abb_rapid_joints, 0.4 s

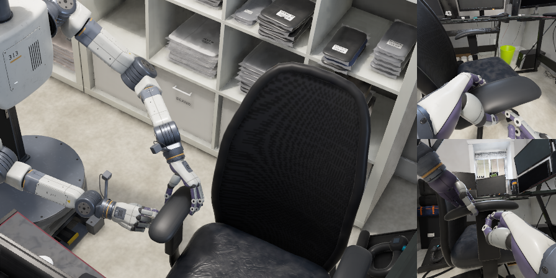R joints 8 -4 -12 75 -26 6 65, 650 -39 528, 67 59 -46, 72 -35 60, 0, tips 33 78 94, 27 104 123, 6 40 64, -10 37 59, -22 37 54. L joints 51 15 -53 71 34 -46 61, 713 -10 604, 10 -55 -83, -99 -9 -6, 70, tips 13 -5 125, 21 -91 126, 4 -89 125, -13 -85 122, -28 -97 106. Torso joints 432. Camera 1382 -1068 2181, -34 61 -71, 85 53 5
T_ROB_R: MoveAbsJ [8.2,-4.3,-11.6,75.2,-26.4,6.4,64.7], vmax, fine, tool0;
T_ROB_R: g_MoveTo 0.0;
T_ROB_R: Set_thumb [32.8,78.0,94.3];
T_ROB_R: Set_index [27.1,104.4,122.9];
T_ROB_R: Set_middle [5.6,40.3,63.6];
T_ROB_R: Set_ring [-9.9,37.4,58.7];
T_ROB_R: Set_little [-21.9,37.3,54.2];
T_ROB_L: MoveAbsJ [50.6,15.0,-53.3,70.8,34.2,-45.8,61.0], vmax, fine, tool0;
T_ROB_L: g_MoveTo 70.2;
T_ROB_L: Set_thumb [13.4,-4.6,124.8];
T_ROB_L: Set_index [20.8,-91.1,125.6];
T_ROB_L: Set_middle [3.7,-88.5,125.3];
T_ROB_L: Set_ring [-13.0,-85.0,121.9];
T_ROB_L: Set_little [-27.8,-97.5,105.9];
Set_torso [431.8];

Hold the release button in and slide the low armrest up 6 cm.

T_ROB_R: MoveAbsJ [8.8,-0.7,-16.2,82.3,-24.2,-1.8,67.0], vmax, fine, tool0;
T_ROB_R: Set_thumb [32.7,78.6,94.5];
T_ROB_R: Set_index [27.6,114.4,119.9];
T_ROB_R: Set_middle [5.6,40.3,63.5];
T_ROB_R: Set_ring [-10.0,37.4,59.3];
T_ROB_R: Set_little [-21.4,37.4,54.8];
T_ROB_L: MoveAbsJ [53.5,16.3,-51.5,75.9,35.7,-51.7,61.9], vmax, fine, tool0;
T_ROB_L: g_MoveTo 55.1;
T_ROB_L: Set_thumb [16.6,-40.4,119.8];
T_ROB_L: Set_index [20.7,-69.7,124.7];
T_ROB_L: Set_middle [4.7,-77.7,123.4];
T_ROB_L: Set_ring [-12.4,-80.3,121.5];
T_ROB_L: Set_little [-27.5,-95.8,106.8];
Set_torso [432.9];
